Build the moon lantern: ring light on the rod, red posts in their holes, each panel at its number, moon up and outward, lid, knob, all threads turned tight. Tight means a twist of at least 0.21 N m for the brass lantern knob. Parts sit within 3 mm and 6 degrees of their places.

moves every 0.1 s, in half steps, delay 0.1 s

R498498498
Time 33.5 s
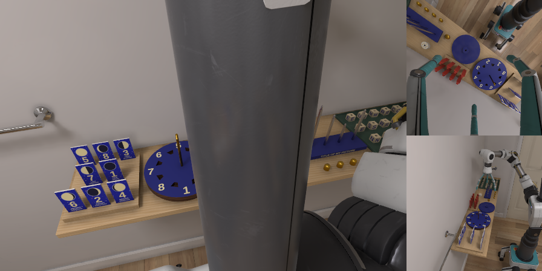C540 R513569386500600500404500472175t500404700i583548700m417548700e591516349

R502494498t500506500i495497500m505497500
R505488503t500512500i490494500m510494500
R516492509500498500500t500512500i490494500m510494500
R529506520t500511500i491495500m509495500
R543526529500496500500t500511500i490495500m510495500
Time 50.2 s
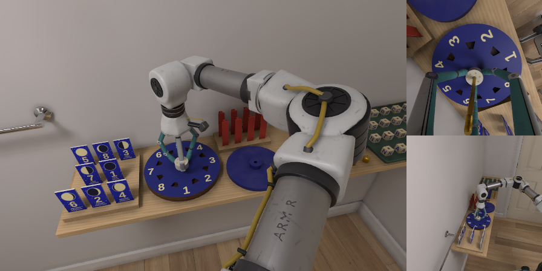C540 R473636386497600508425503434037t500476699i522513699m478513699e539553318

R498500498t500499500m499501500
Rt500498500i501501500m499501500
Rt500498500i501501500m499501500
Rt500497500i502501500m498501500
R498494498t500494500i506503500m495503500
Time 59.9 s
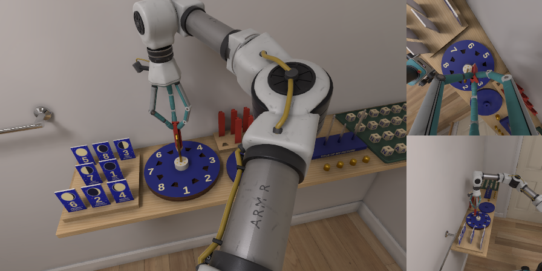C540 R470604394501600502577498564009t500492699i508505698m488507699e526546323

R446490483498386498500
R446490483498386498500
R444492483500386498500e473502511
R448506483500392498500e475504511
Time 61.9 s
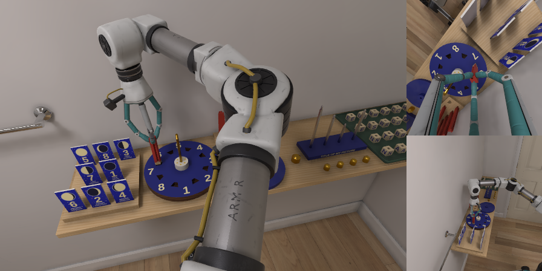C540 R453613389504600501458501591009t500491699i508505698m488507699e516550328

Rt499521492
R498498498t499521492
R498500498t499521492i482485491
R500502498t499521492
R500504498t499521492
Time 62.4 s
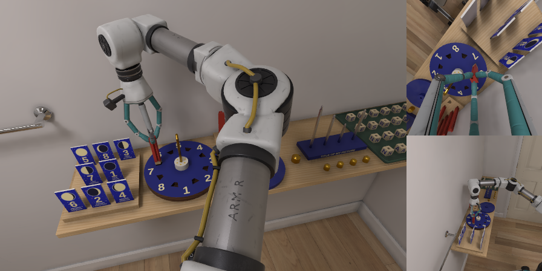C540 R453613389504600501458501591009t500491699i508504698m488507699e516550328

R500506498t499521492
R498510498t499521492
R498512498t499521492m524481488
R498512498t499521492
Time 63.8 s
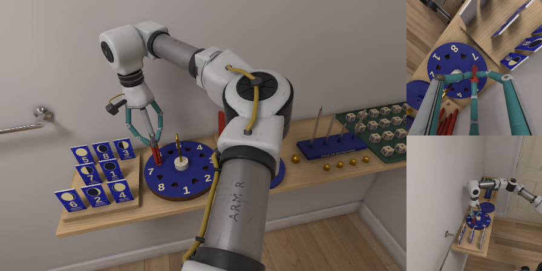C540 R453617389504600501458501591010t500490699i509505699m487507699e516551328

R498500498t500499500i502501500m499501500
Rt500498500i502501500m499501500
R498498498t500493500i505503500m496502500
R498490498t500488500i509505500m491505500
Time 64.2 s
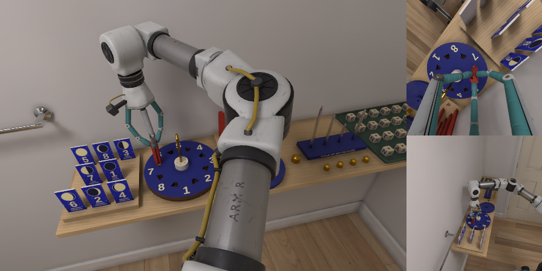C540 R453617389504600501458501591016t500487700i511506699m485509699e516551329

R498482498i508505500m493504500
R500466498500506500500m497501500
R506456499500516500500i502502501m501499500
R524458503502544500500
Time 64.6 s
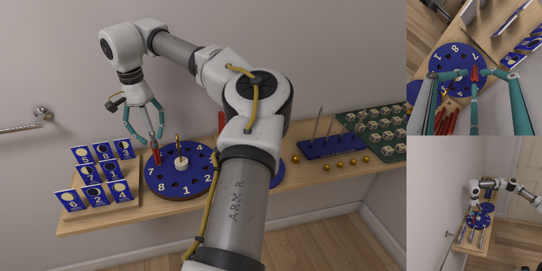C540 R453614389504600501460501592035t500476700i520511699m478512699e516551328

R542468506504574501500
R555482511506600501500e529492488
R560490514506610501500e529494488
R560494514504614503500e531498486
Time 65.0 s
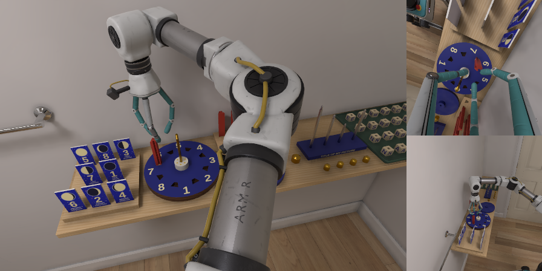C540 R460610391504600501501499600035t500476700i521512700m479512699e519548327

R563496513504616503500
R563496513504618503500
R563496513504616501500
R561494512504616501500
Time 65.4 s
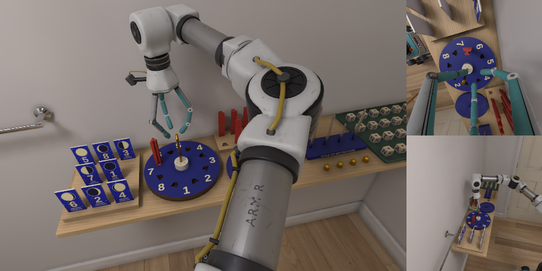C540 R471609394503600500563498578035t500476700i521512700m479512699e524548324

R561496512504616501500
R562496515504616501500
R563496513504616501500e522502490
R563496513504616501500e521498488
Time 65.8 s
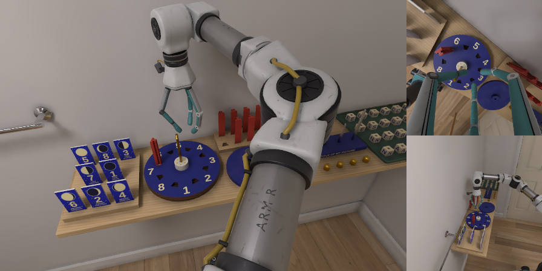C540 R482609396502600500598498521035t500476700i521512700m479512699e529548322

R561494512504618501500
R563496513502618500500
R560496514502616500500
R563496513502616500500
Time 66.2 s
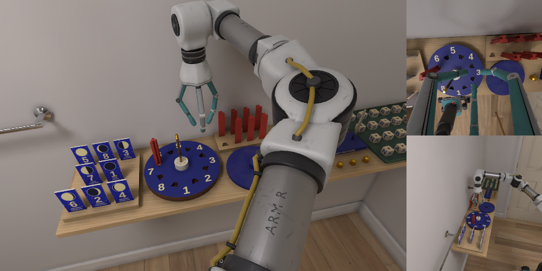C540 R492609399502600500589498455035t500476700i521512700m479512699e532548320

R561496512502616500500
R561496512502616500500
R560496514502616500500
R560496516502616500500e502502498
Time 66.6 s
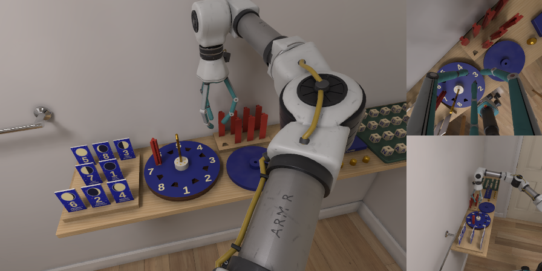C540 R503609402501600500542499409035t500476700i521512700m479512699e535549319

R559494520502616500500e493500503
R558494528502616500500
R552496535502616500500
R548500543500612500500
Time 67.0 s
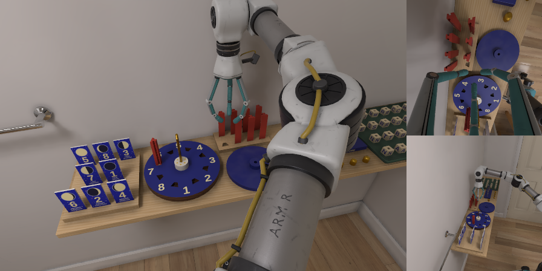C540 R513608406500600500476500403035t500476700i521512700m479512699e535548319

R542506543500604500500
R530520533500578500500
R516530520500548498500
R507526506
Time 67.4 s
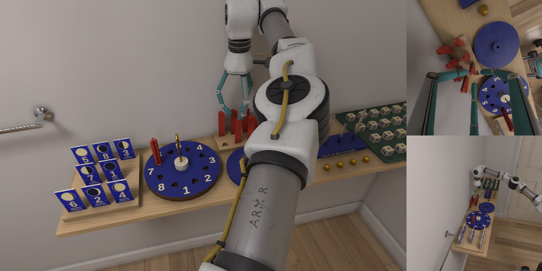C540 R520611413500600499428499430035t500476700i521512700m479512699e528551324

hold
R499502496
R497498493502500500500
hold
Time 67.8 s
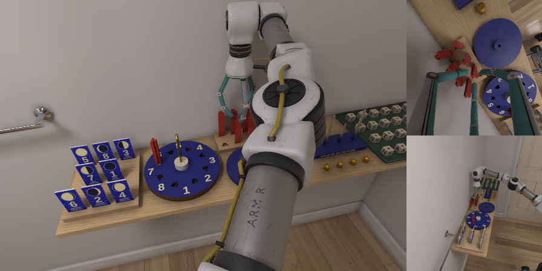C540 R521613414500600499425500434035t500476700i521512700m479512699e527553325

hold
hold
R497508495t500505500i495497500m504498500
R497518495
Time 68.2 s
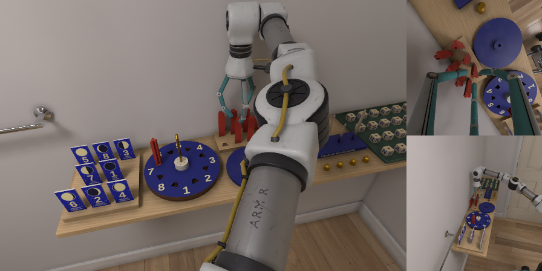C540 R520614414500600500424500434035t500476700i521512700m480512699e528553324

R499526494t500505500i495497500m504498500
R499524496t500505500i495497500m504498500
Rt500505500i495497500m504498500
Rt500505500i495497500m504498500
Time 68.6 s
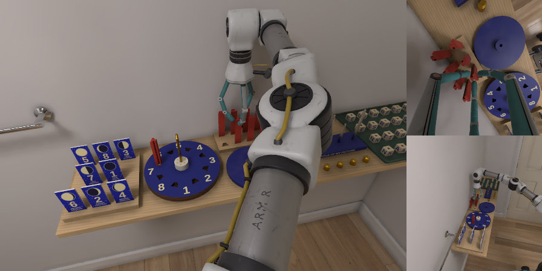C540 R521618414500600500425500434020t500484700i514508700m485509699e529554324

Rt500505500i495497500m504498500
Rt500505500i495497500m504498500
R499498496t500501499i498499499m501499499
R499496496t500508497i489494495m510493496
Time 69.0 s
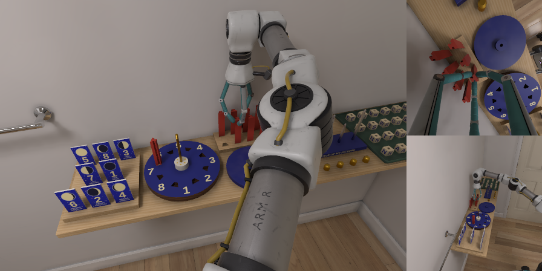C540 R520618414500600500425500434012t500488700i509506700m488508700e529554324

R499488496t500516493i480488490m520488491
R497478495t500521491i475485487m526485488
R497466495t500520492
R497460493
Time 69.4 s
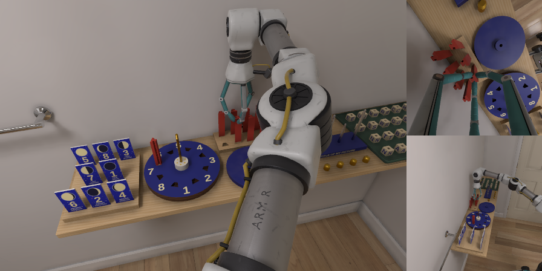C540 R521617414500600500425500434009t500490698i507505699m489507699e529554324

R497458495t500512496i484489493m517489493
R497462495
R497474495m517489492
R499486496
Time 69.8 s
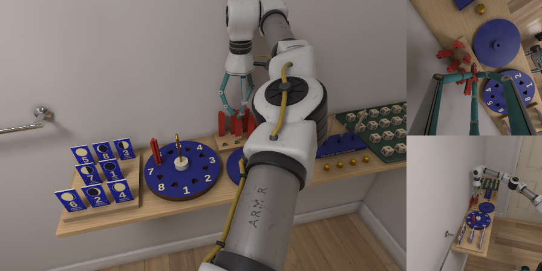C540 R520610414500600500425500434009t500489698i508505699m489507699e527552324

hold
hold
hold
R488498487500482500500
R478498479500462500500
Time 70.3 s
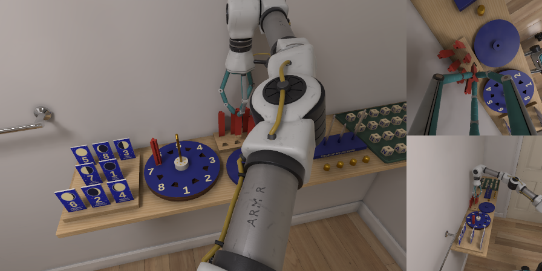C540 R520610414500600500425500434009t500489699i508505699m489507699e526551324

R464498468500434500500
R453496460500412500500
R444496454500396500500
R441498451500388500500e530494484
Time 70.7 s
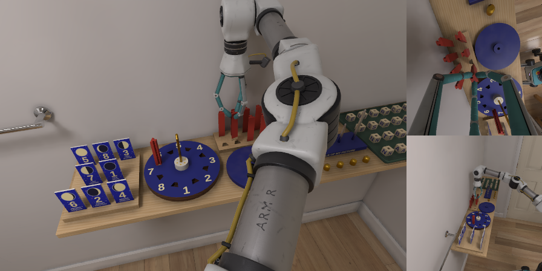C540 R516610410500600500448500414009t500489699i508505699m489507699e531550322

R439498451500386500500e526496485
R438498453500386500500t500514495i482489492m518488492e517498489
R437498459500386500500t500516494i480487490m521486490e509500494
R438500465500386500500t500518494i477486489m523485489
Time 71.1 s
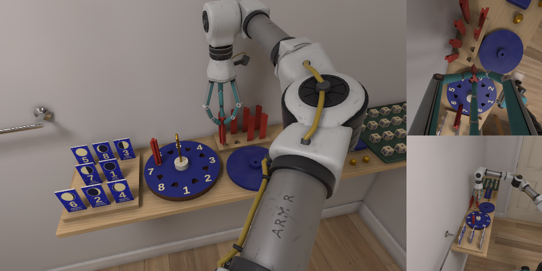C540 R506610403501600501511500401009t500489698i508505699m489507699e536549318

R435498470500384500500t500519493i476485488m524484488
R434498474500384500500
R432498482498384500500
R431498488498386500500
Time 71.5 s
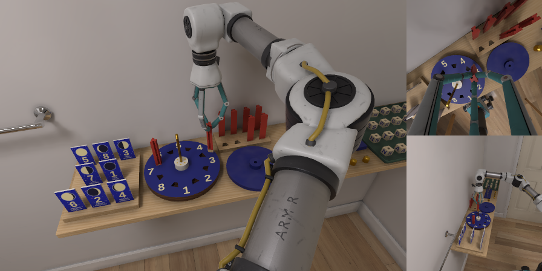C540 R495610398501600501570500429009t500489699i507505699m489506699e536549318

R430498494500386500500
R429500500500386500500
R429498506500386500500e452502527
R428500512500386500500e445502528
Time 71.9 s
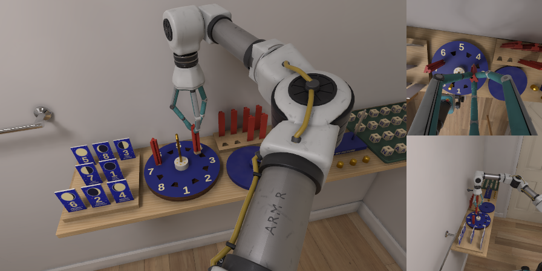C540 R484610397501600501599500487009t500489699i507505699m489506699e532549321

R427498516500384500500e439500528
R427498516500384500500
R429496516502386498500
R434500515502394498500
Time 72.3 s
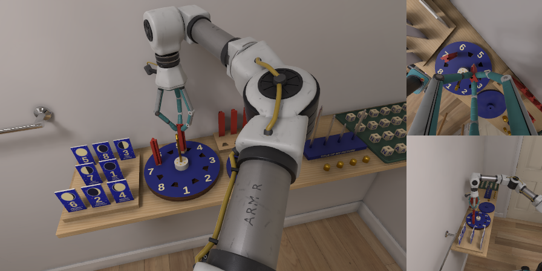C540 R472611400500600501586500552009t500489699i507505699m489506699e522549326

R446506514502416498500
R462512507500442500500t500516494i480486490m522486490
R479512502500468500500t500512496i485489493m517489493
Rm517489492
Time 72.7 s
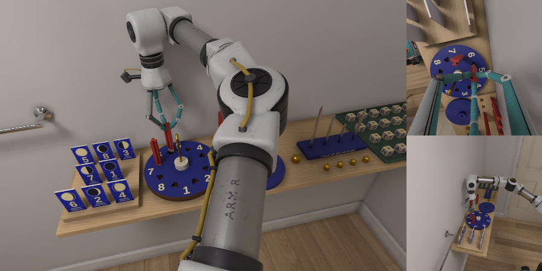C540 R463612403501600501548498587009t500489699i507505699m489506699e514550329

hold
hold
hold
hold
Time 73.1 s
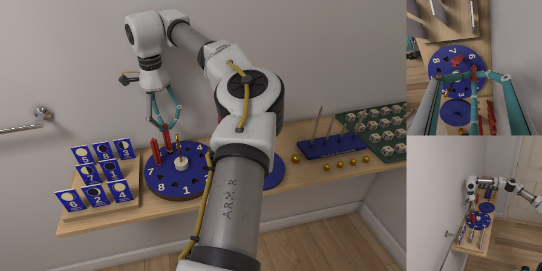C540 R461613403500600501543499590009t500489699i508504699m489506699e513551329

hold
R499498494
R498500491
hold
R499500496
R498500498
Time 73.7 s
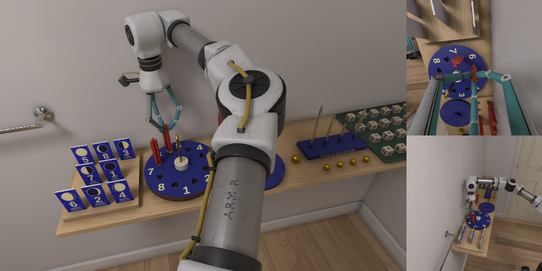C540 R461613402500600501543499590009t500489699i508504699m489506699e514551329

R498504498
R499508496
R499514496
R500514498498500500500
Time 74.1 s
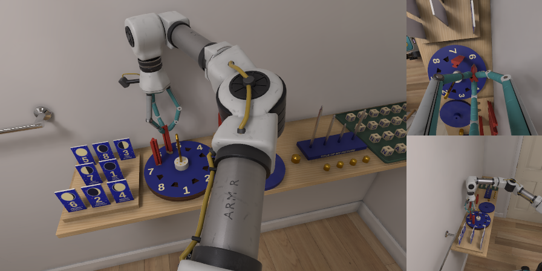C540 R461614402500600501543499590009t500489699i508504699m489506699e514551329

R502512500496500501500
hold
R500500500
hold
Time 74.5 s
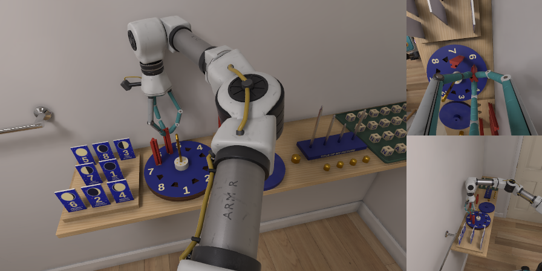C540 R462617403500600500543500590009t500489699i508504699m489506699e514553330

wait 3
Rt500510497i488492495m513491495
R498500498t500503499i496497499m504497499
Rt500499500i501500500m499500500
Rt500499500i501501500m499501500
Rt500499500i502501500m499501500
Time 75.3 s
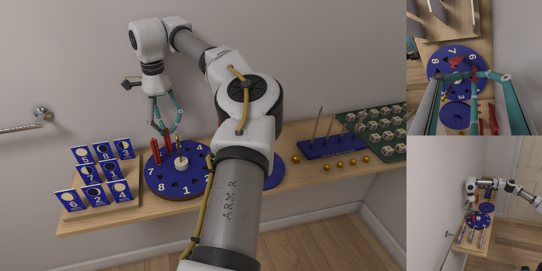C540 R462617403500600499543501590011t500487699i509505699m488507699e513553330

R499498496t500498500i502501500m499501500
R499490496t500494500i506503500m495503500
R499482496t500491500i510506500m492505500
R501468496500504500500m494503500
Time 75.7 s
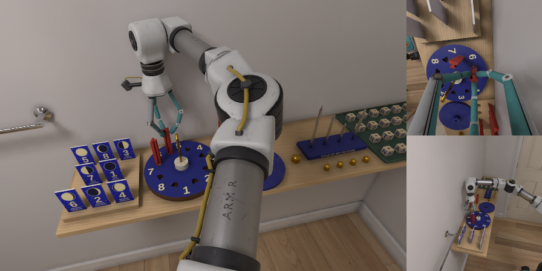C540 R462617403500600499543501590018t500484699i512507699m486509699e513553330

R507458495500512500500t500496500
R526458491502540498500
R548468485503568496500
R567482481503592495500
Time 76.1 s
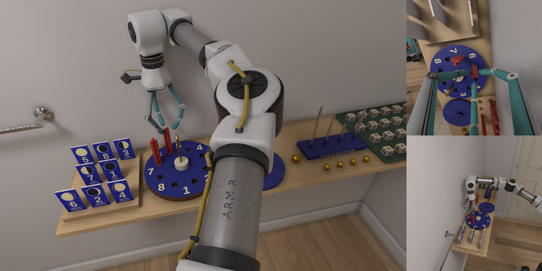C540 R463611402500600500549500587034t500477699i520512700m480512699e514550329

R575490481503604495500e551492480
R578494479504608493500e550490477
R578496479506612493500e549492479
R577496481506612493500e546496477
